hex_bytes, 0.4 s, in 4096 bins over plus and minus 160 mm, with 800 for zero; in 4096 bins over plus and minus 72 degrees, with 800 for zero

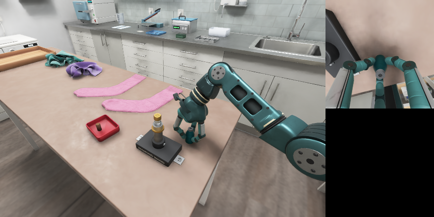R 93 427 411, 0 100 0, 100 0 7, 27, tips 0 -21 153, 20 12 153, -18 10 152. Base. Camera 460, -1 60 80, 100 2 0

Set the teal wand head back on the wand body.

7FE7F16857FF7FF7C0ED28007EF8108158068147DF818822800800800
